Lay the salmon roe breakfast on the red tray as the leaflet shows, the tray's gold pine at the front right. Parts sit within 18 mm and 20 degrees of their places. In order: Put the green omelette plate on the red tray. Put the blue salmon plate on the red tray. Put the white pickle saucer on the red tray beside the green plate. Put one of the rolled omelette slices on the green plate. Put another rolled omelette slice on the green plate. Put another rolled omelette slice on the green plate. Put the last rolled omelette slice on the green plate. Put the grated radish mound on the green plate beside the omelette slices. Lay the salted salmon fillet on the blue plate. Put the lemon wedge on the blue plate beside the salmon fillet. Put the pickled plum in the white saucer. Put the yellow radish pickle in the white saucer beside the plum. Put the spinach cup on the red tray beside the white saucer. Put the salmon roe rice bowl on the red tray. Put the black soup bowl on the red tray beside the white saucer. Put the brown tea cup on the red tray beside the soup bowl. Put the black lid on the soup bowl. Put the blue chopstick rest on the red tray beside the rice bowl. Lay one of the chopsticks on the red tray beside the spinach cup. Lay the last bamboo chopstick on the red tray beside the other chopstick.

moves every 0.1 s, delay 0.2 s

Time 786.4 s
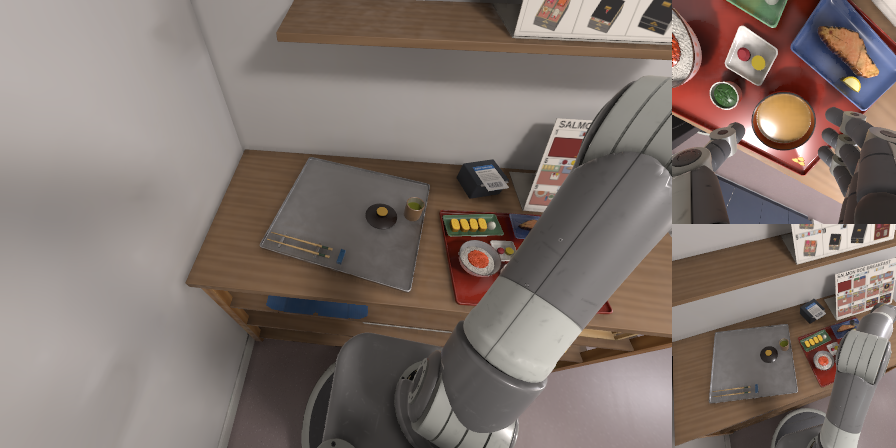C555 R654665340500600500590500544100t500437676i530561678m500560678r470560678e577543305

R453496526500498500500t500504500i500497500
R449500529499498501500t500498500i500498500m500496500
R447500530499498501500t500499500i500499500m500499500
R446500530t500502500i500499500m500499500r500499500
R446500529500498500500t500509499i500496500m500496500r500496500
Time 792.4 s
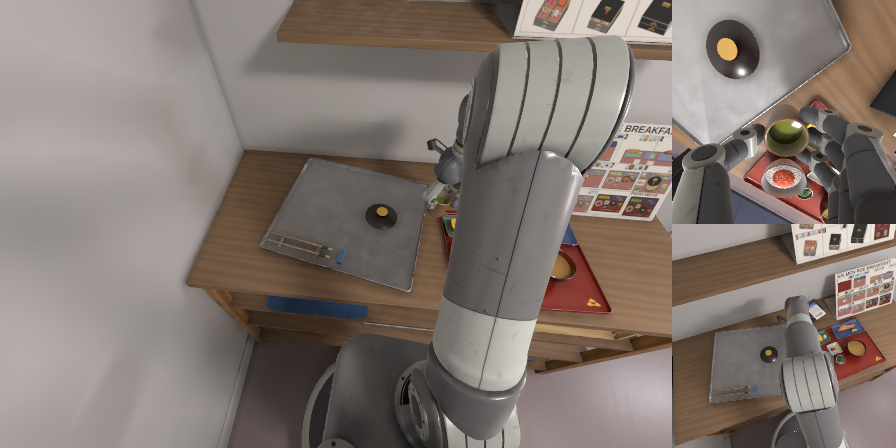C555 R578655380500600501585500553052t500464675i530528677m500540679r470528677e542535303

R539499470500498499500t500510498i500499501m500485497r500499500
R538499469500497499500
R538499469
R539500469499498500500i500499500
R538500469499498500500t500509498m500487497
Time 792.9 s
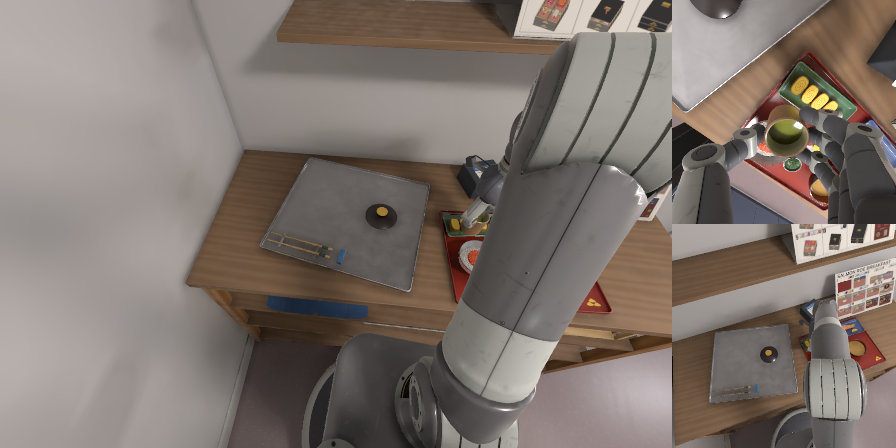C555 R600654363500600501582500557052t500464675i530528677m500540679r470528677e550531296

R538499470500498500500m500488498r500501500
R538499470500498500500t500508499i500500499
R539499469500498499500
R539499469500498499500t500507499m500486497e513503500
R538499469499498500500
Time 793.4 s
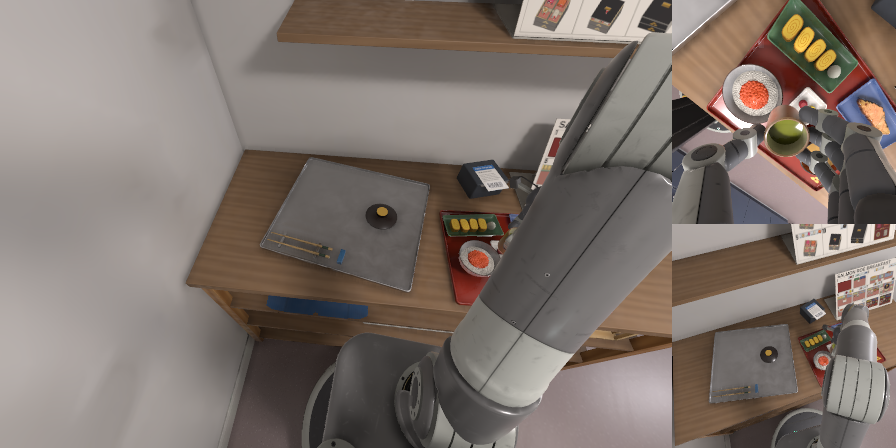C555 R621655345499600500580500561052t500464676i530528677m500540679r470528677e558531293

R538500470499498500500i500501500
R539500469500498499500
R539499469500497499500
R538499469
R538499470500498500500
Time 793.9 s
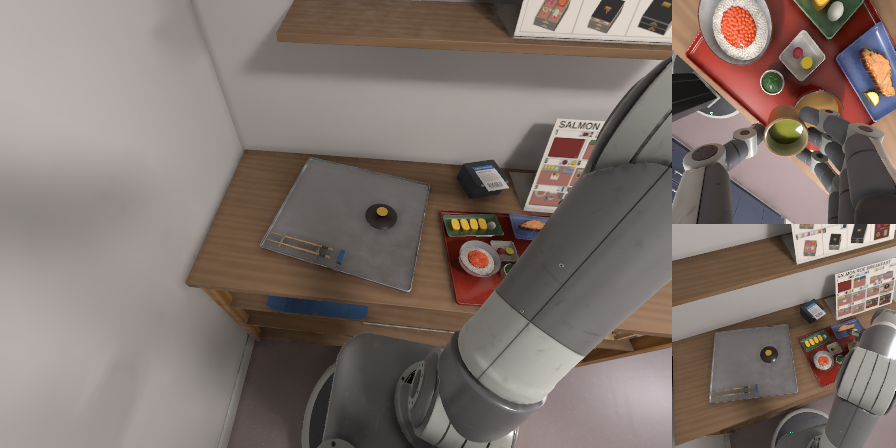C555 R643655328500600500577500564052t500464676i530528676m500539679r470528677e567533292

R539499471500498500500
R542499474500498499500
R542500479500498499500
R540500496500498499500
R534499515500497499500
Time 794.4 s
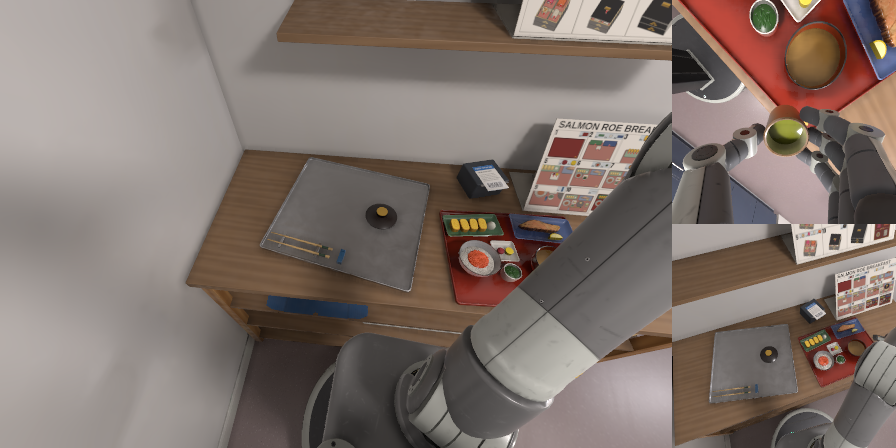C555 R665654311500600500574500568052t500464676i530529677m500539679r470528677e581538292

R519500534
R504501545500498499500
R496506547500498499500
R495512543
R497519532501499500500
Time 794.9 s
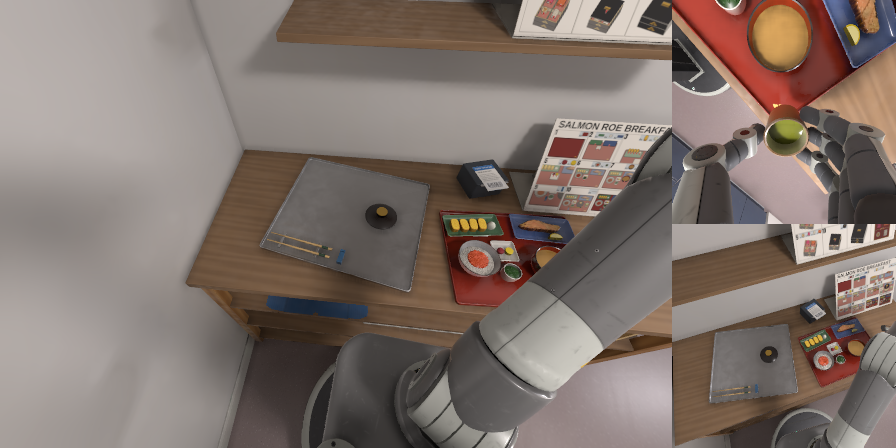C555 R679655322500600500571501571052t500464676i530529677m500539679r470528677e591547299

R499523520
R499521509
R499516502
R500509499500500499500
R500504499
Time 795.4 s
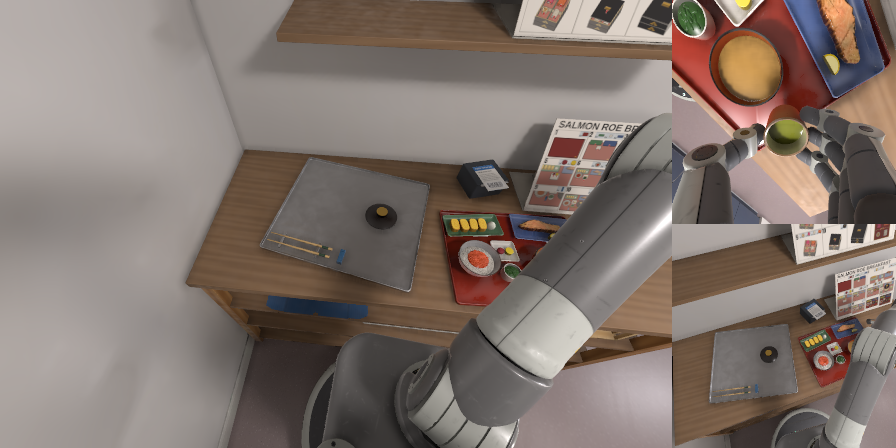C555 R678665337500600500569501572052t500464676i530529677m500539679r470528677e593555307

hold
hold
hold
R500504499
R499509499
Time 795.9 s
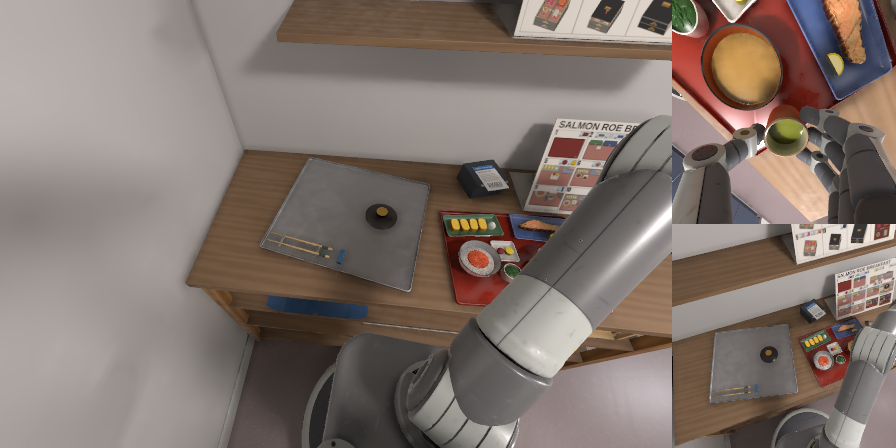C555 R678668337500600500569500572052t500464676i530529677m500539679r470528677e594556307

R499511499
R500510500
R500507500
R499504500
R499502500
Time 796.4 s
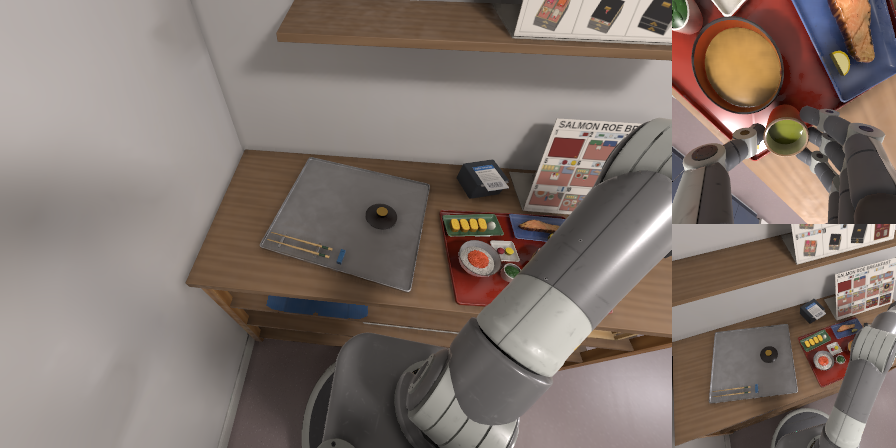C555 R678673337500600500569500572052t500464676i530529677m500539679r470528677e595557308

hold
hold
Rt500504499m500493499
Rt500501500m500500501
Rt500499500i500502500m500502500r500502500
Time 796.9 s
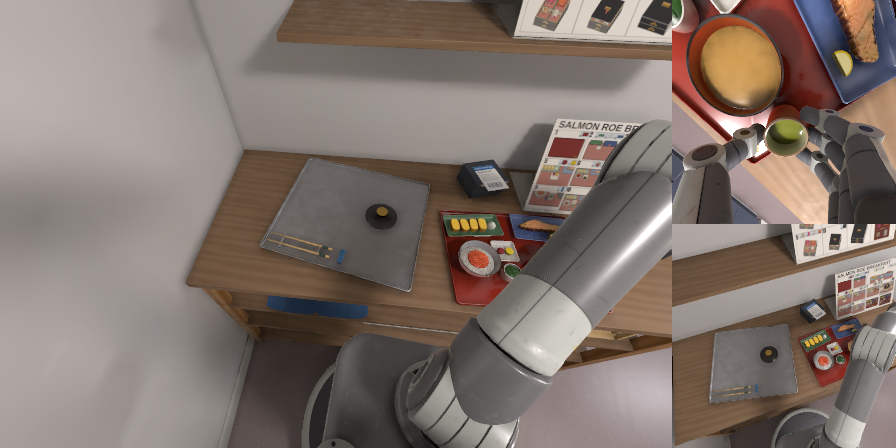C555 R678674337500600500570500572052t500464676i530529677m500539679r470528677e595558308

Rt500497500i500503500m500503500r500503500
Rt500496500i500505500m500503499r500505500
Rt500492500i500510501m500507500r500512501
Rt500491500i500511501m500504500r500512501
Rt500494500i500509501m500500499
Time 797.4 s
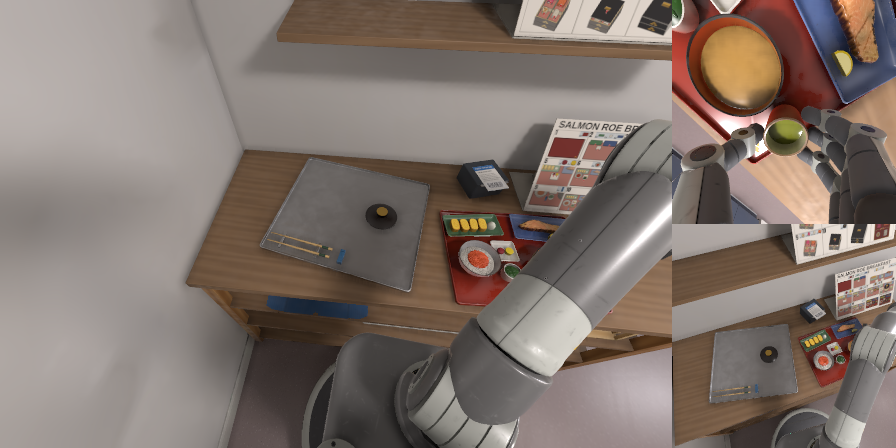C555 R678674337500600500569500572058t500461676i530531677m500542679r470531677e595558308

Rt500498499
Rr500502500
hold
Ri500501500r500501500
hold
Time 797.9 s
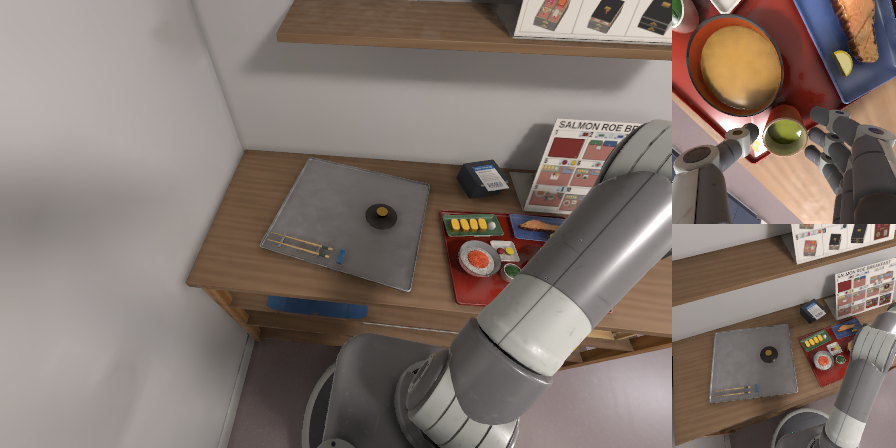C555 R678674337500600500569500572067t500454676i530542678m500544678r470542678e595558308

hold
hold
hold
R500497500
R500491499e497498501
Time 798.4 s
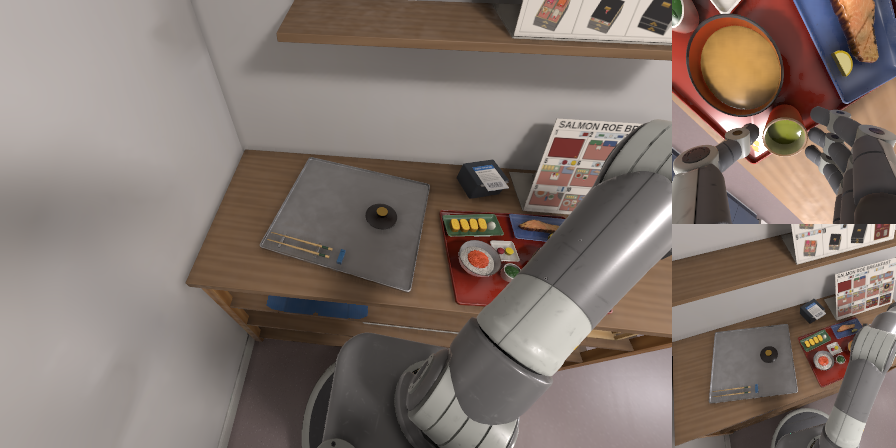C555 R678674337500600500569500572066t500454675i530543678m500544678r470543678e595558308

R500485499
R500479500
R500480501
R499488500500500501500
R500495500
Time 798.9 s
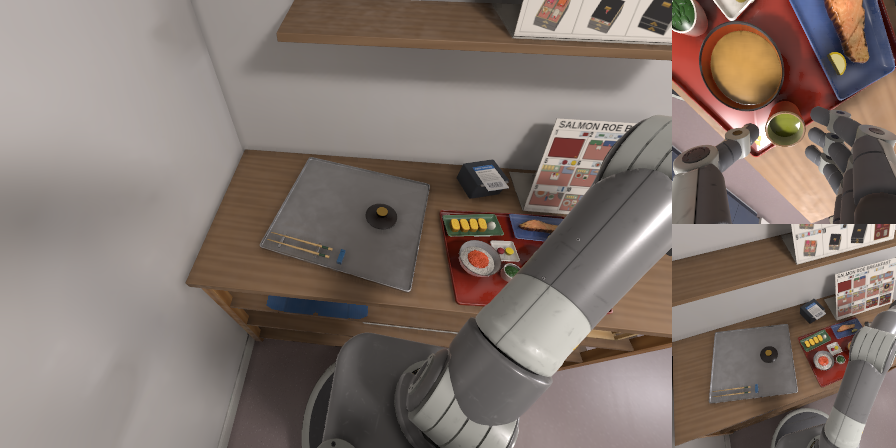C555 R678668337501600500569500572066t500454675i530543678m500544678r470543678e593555308

hold
hold
hold
R499496501t500503500i500497500m500497500r500497500
R497491501i500499500m500499500r500498500
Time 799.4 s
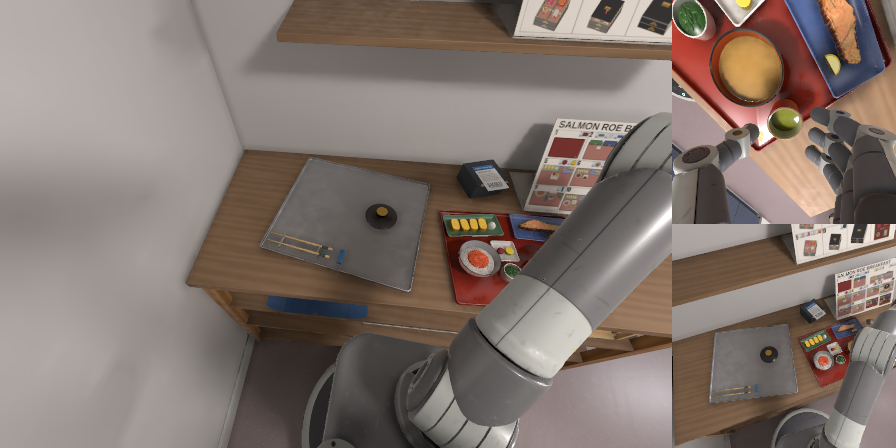C555 R678664337500600500570500572066t500454675i530543678m500544678r470543678e593554307

R487488505i500498500m500497500r500498500
R475490509t500504500i500498500r500498500
R462495514t500501500i500499500r500499500
R453499518500499500500t500504500i500498500m500498500r500498500
R447500520t500499500i500500501m500499500r500499500
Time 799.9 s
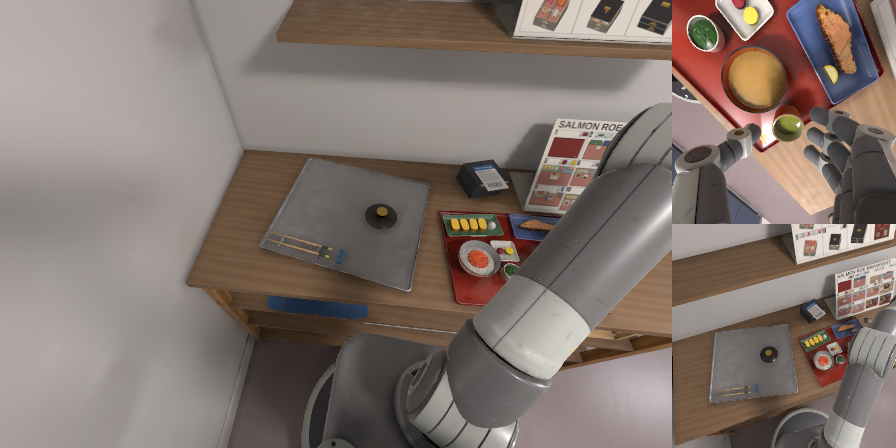C555 R672660339500600500569500572061t500457675i530541678m500541678r470541678e588550306

R445501521r500501500
R445501521r500501500
R445501521499499501500
R445501521i500500499
R445502521500499500500
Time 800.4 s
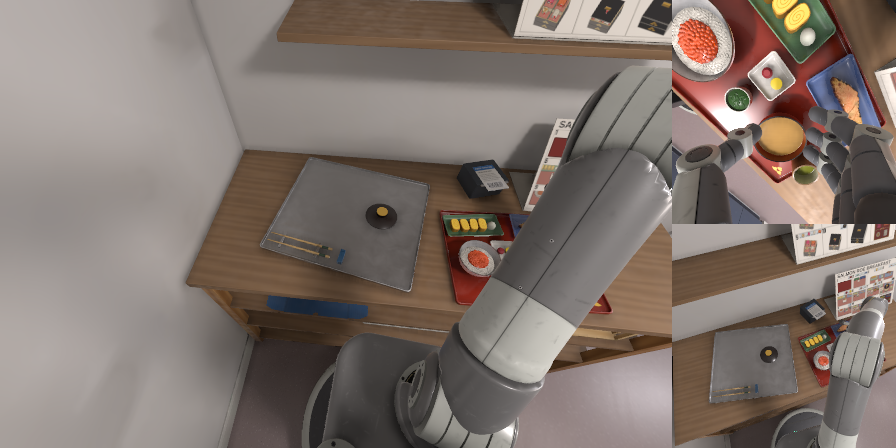C555 R643660350500600500569499573059t500458675i530541679m500540678r470541678e570541305

R445502521500498500500e472493499
R445501521
R445501521
R445501521500499501500
R445502520
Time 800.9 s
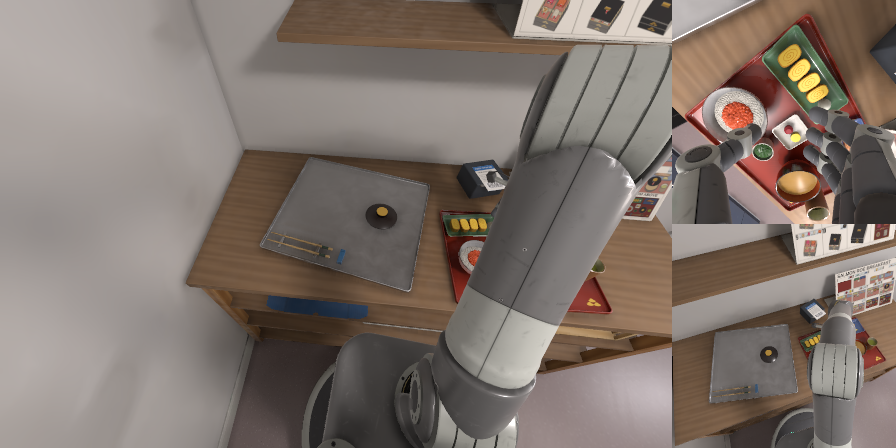C555 R612661362501600500567500574060t500457675i530541678m500540678r470541678e555536304

R445502521
R445501521500499500500
R445501521
R445501521500499501500
R445501521
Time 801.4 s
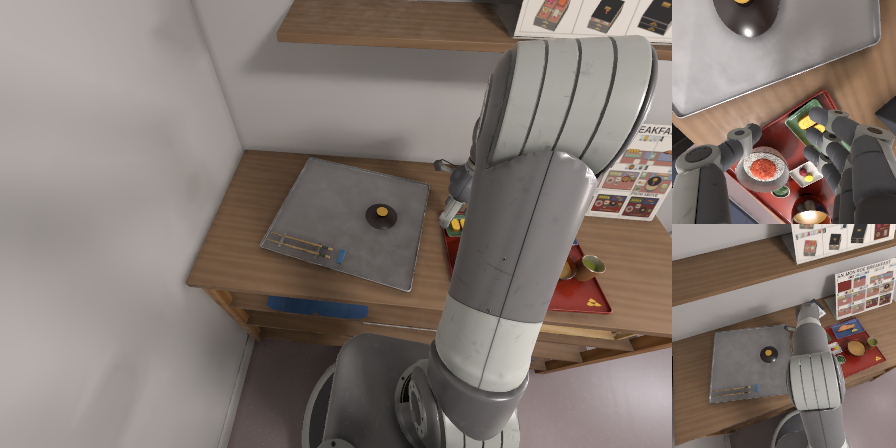C555 R581662374501600500566500575060t500457675i530541678m500540678r470541678e543535304

R445502521500499501500
R447503520500499500500
R452506519
R460510515e481510510
R474514510501499501500e486510510
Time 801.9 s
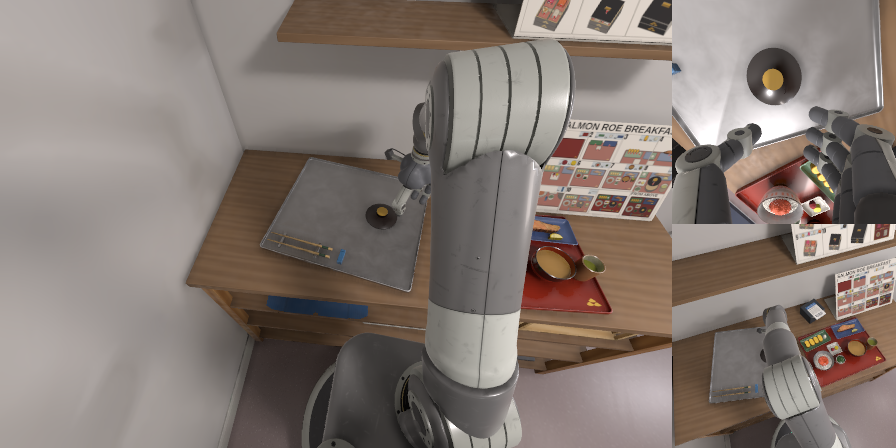C555 R551663386500600499565500576060t500457675i530541678m500540678r470541678e532538307

R487517505
R496513502
R500506500
hold
hold
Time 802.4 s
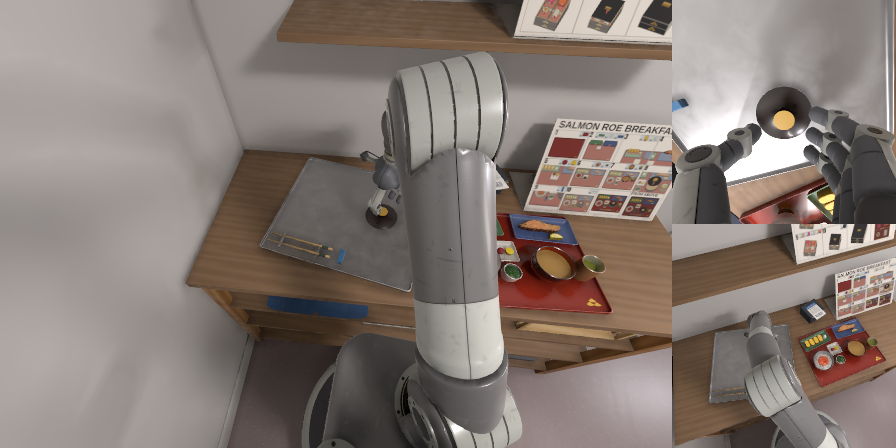C555 R538670391500600500564500577060t500457675i530541678m500540678r470541678e525543312

hold
R500504500
R500509500
R500515500
R500518500
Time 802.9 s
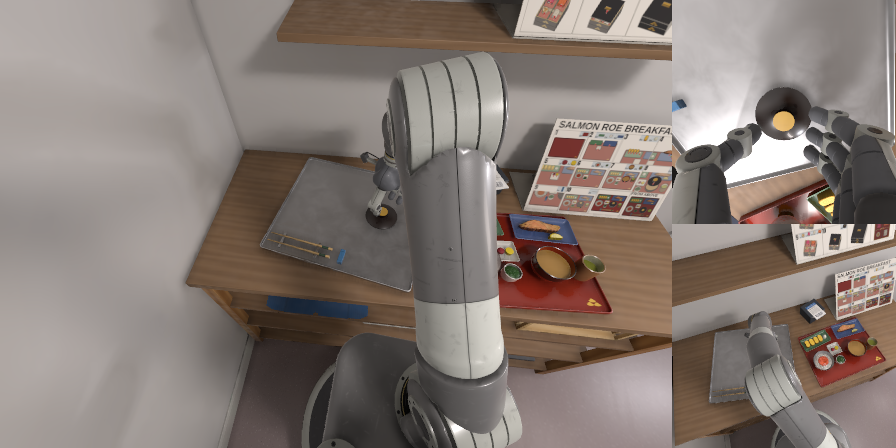C555 R538671391500600500564500577060t500457675i530541678m500540678r470541678e525543313

R500516500
R500512499
R500507500
R500504500
hold
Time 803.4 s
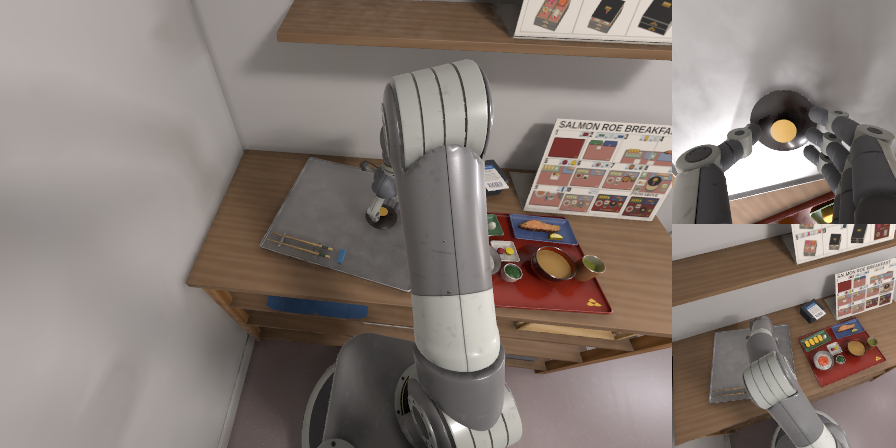C555 R538680391500600500564500577060t500457675i530541678m500540678r470541678e525546317

hold
hold
Rt500508500i500492500m500492500r500492500
Rt500511500i500488500m500488500r500488500
Rt500511500i500488500m500488500r500488500
Rt500511500i500489500m500488500r500488500
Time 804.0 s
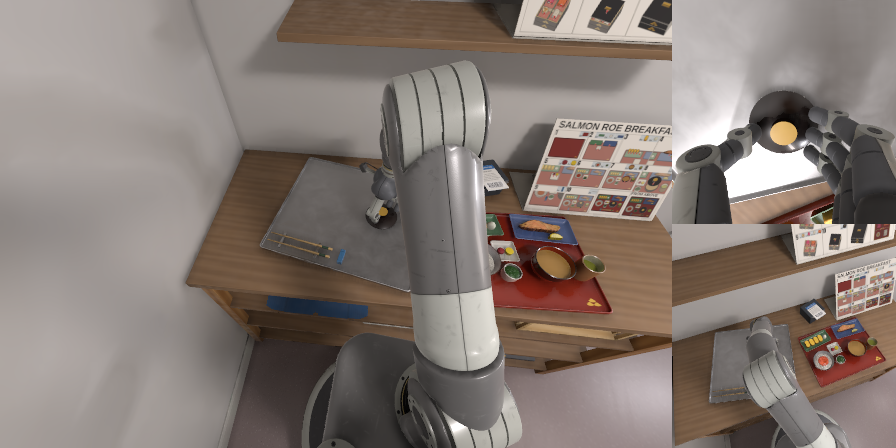C555 R538681391500600500564500577058t500458675i530540678m500539678r470539678e525547317

Rt500510500i500496500m500495500r500495500
Rt500504500i500496500m500495500r500495500
Rt500500499i500501500m500499500r500499500
Rt500502499i500499500m500496499r500498500
Rt500506498i500498499m500495498r500498499
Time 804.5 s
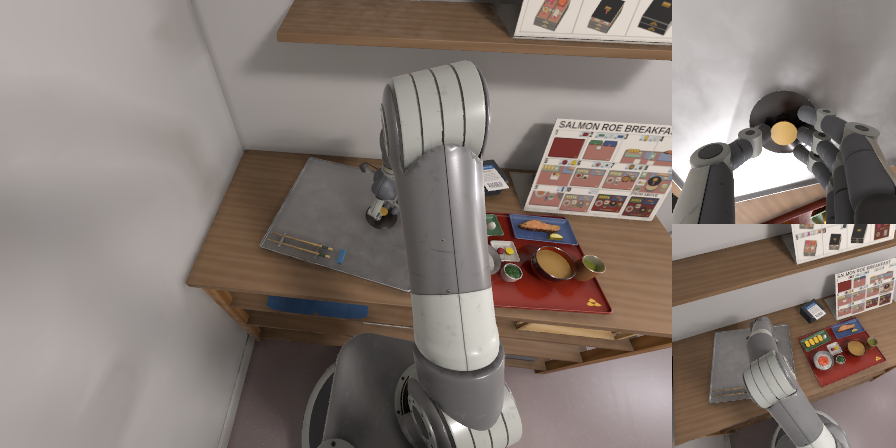C555 R538681391500600500564500577033t500471676i530526678m500527678r470524678e525547317

Rt500507498i500497499r500497499
Rt500507498i500497499m500494498
hold
hold
R500495500i500499500r500499500
R500488500
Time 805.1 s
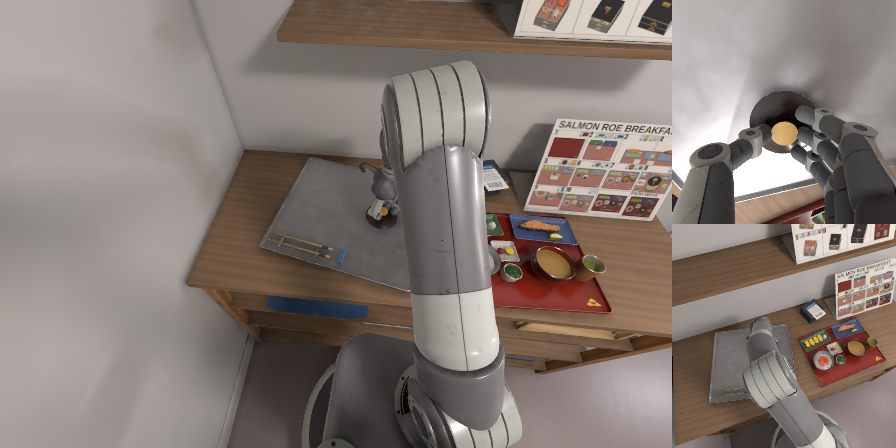C555 R538681391500600500564500577032t500472675i530523677m500527678r470522677e525547317

R501478499
R503468498
R512460495
R524457490
R538465484499501500500
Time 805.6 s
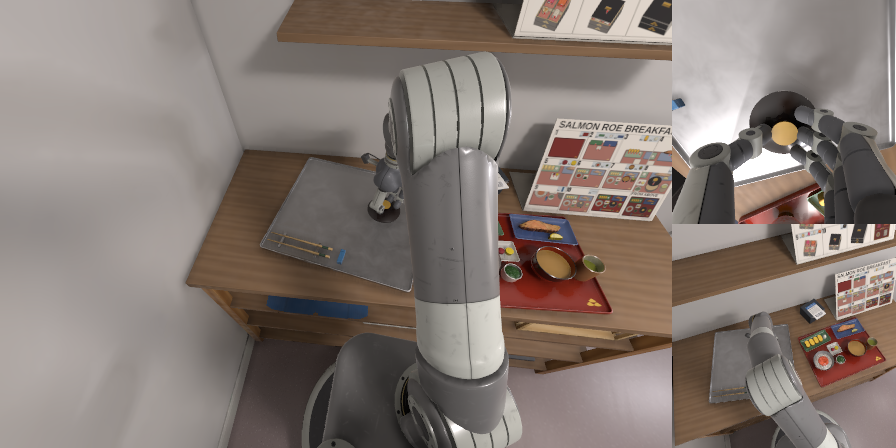C555 R539669390500600501564500577032t500472675i530522677m500527678r470521677e526543312

R548476479
R553487477499501500500
R555494476
R555498476499501500500
R556499476
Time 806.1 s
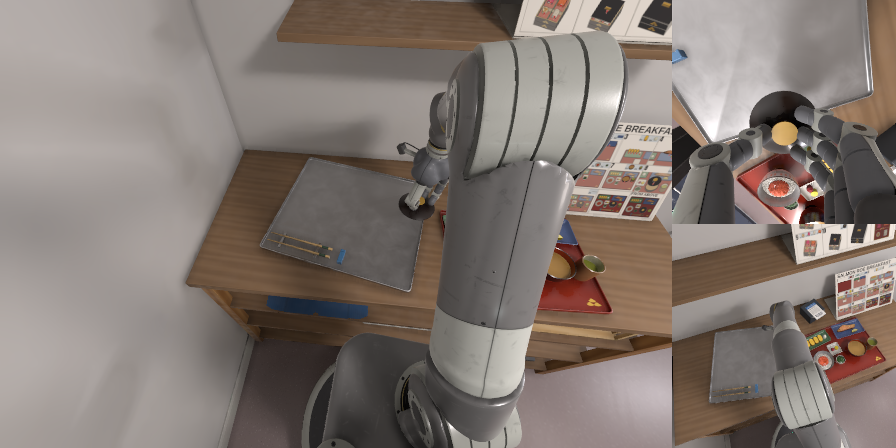C555 R563655380500600500565500576032t500472675i530522677m500527678r470521677e536534301

R556500476500501499500
R555500476500502499500
R555500476
R556500476500501500500
R556500476500501500500e517504504
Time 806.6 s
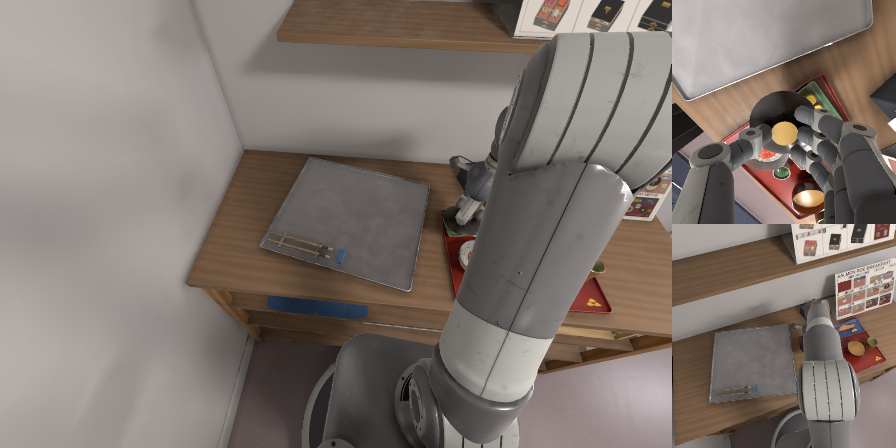C555 R594655366500600500567500574032t500472675i530522677m500527678r470521677e546532298

R555500476500501499500
R555500476500501499500
R556499476
R556499476500501499500
R554500476500502499500
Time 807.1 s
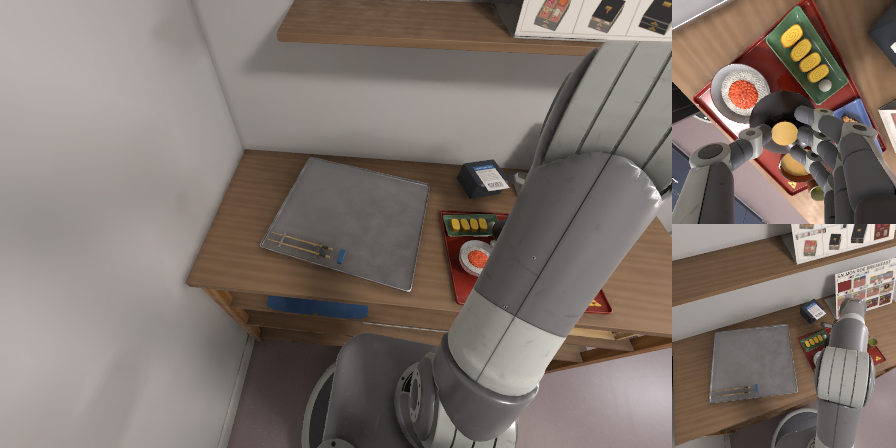C555 R625654352500600500568500573032t500472675i530522677m500527678r470521677e558534299

R549503478
R543505481
R529511487
R515515493t500505499m500492498
R506512498
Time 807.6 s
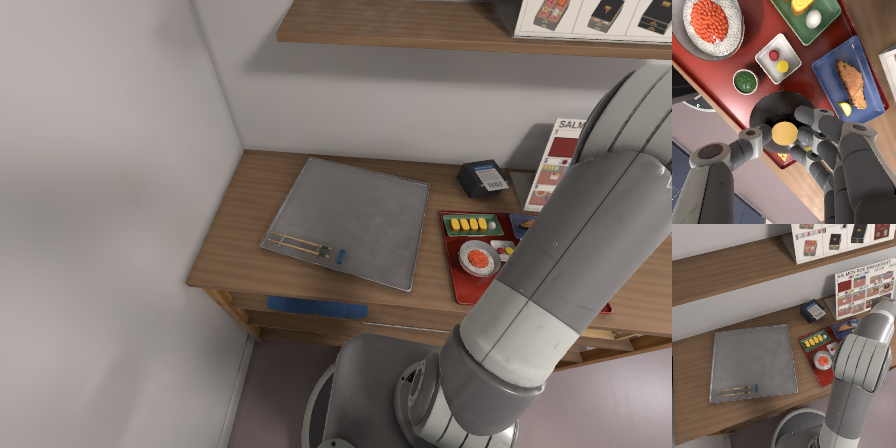C555 R652656340500600500569500572032t500472675i530522677m500527678r470521677e572540302

R502505500
R499501500
hold
hold
R500500500
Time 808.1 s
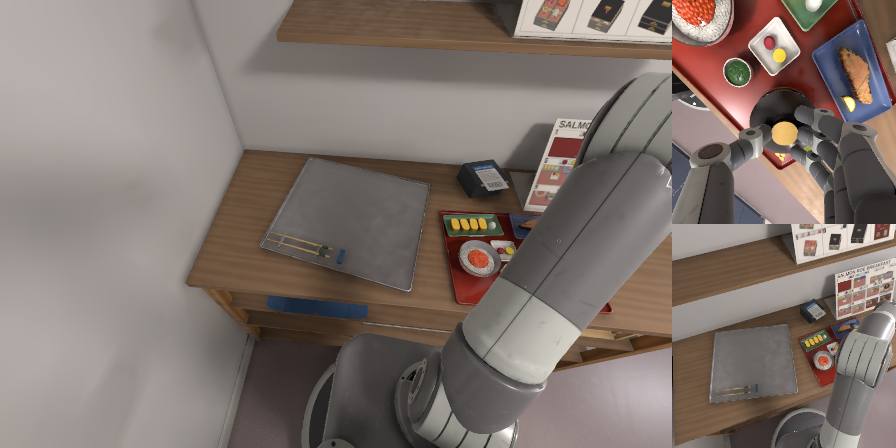C555 R655660340500600500569500572032t500472675i530522677m500527678r470521677e576542304

R500501500
R500505500
R499510500
R499512500
R500511500
R500508500
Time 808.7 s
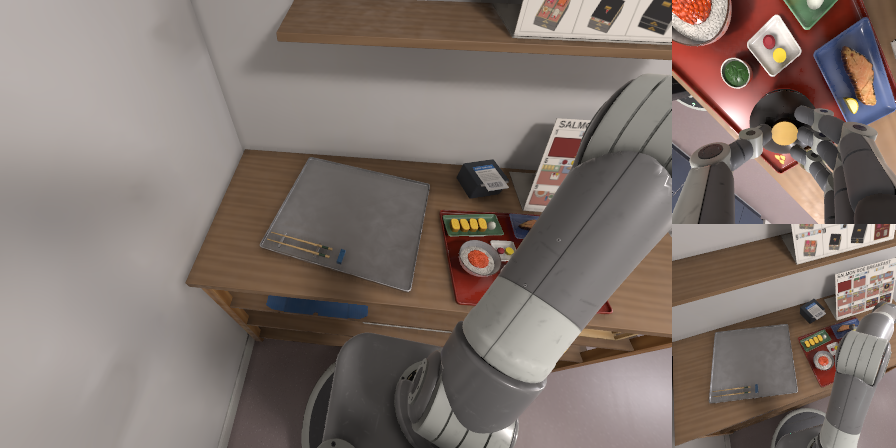C555 R654664340500600500569500572032t500472675i530522677m500527678r470521677e577543305

R500505500
hold
hold
Rt500504499m500494499
Rt500501500m500498500
Rt500499500i500501500m500501500r500501500
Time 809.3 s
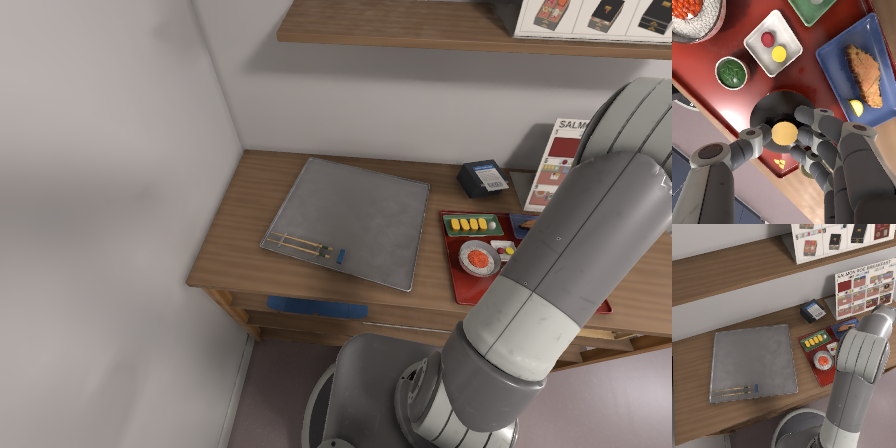C555 R654667340500600500569500572034t500471676i530523677m500528678r470521677e578544306

Rt500498500i500503500m500502500r500503500
Rt500496500i500504500m500503500r500504500
Rt500495500i500505500m500504500r500505500
Rt500495500i500507501m500505500r500509501
Ri500507501m500503500r500509501
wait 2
Rt500499500i500502500
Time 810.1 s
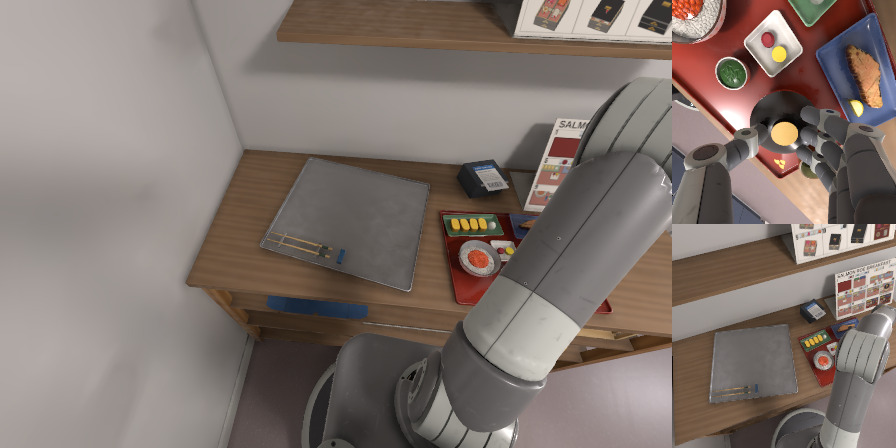C555 R654667340500600500569500572044t500466676i530531678m500533678r470531678e578544306

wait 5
R500499500
R500496500
R500492500
R500486500
R500483500
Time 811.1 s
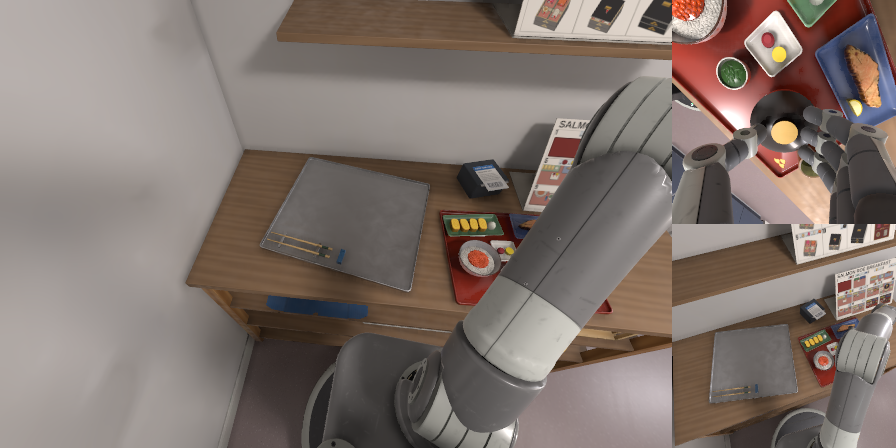C555 R654666340500600500569500572045t500465676i530533678m500533678r470533678e577544306

R500488500
R500495500
hold
hold
hold
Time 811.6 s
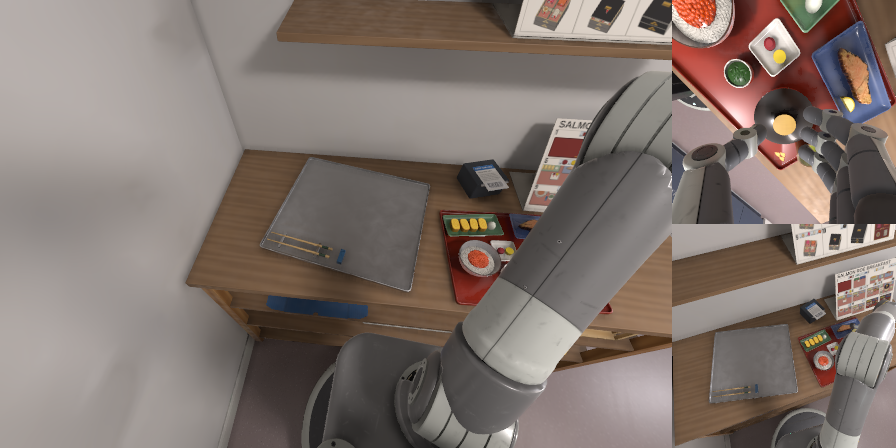C555 R654660340501600500569500572045t500465676i530534678m500533678r470533678e576542304

Rt500497502i500505502m500503501r500505501
Rt500483505i500523504m500517503r500521503
Rt500463506i500556499m500533504r500553501
Rt500450500i500571487m500548500r500580482
Rt500458495i500560480m500537497r500567477
Rt500474494i500539479m500526495r500538479
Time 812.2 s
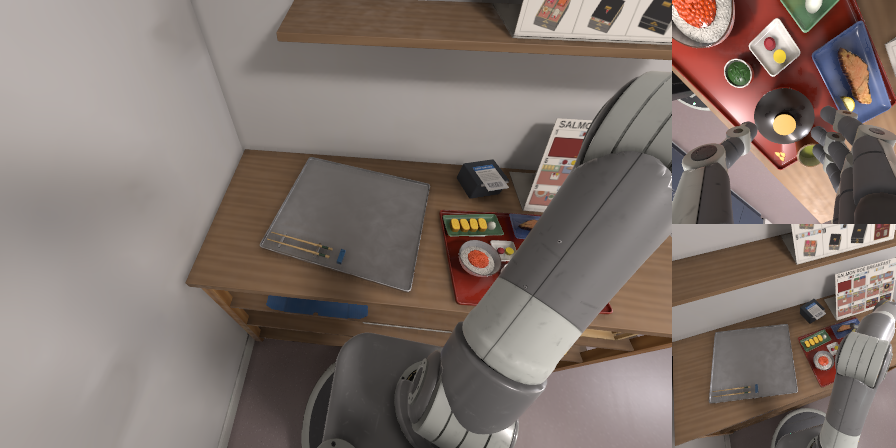C555 R654660340500600500569500572091t500442682i530571682m500556683r470569683e576542304

Rt500488496r500514490
Rt500494498i500510492r500506494
hold
R499500500t500507499m500492500
R497500500t500511500m500488500
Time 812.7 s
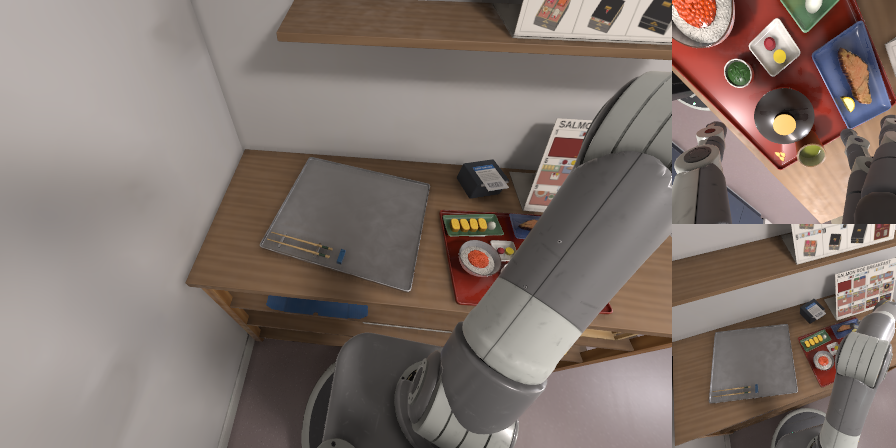C555 R654660340500600500569500572152t500408676i530623658m500590678r470623658e576542304

R493500500t500511499m500489499r500501500
R489500501t500509499m500490499
R485500501t500508500m500489500
R480500501500501501500t500507500m500488500
R475500502500502501500t500507500m500488500
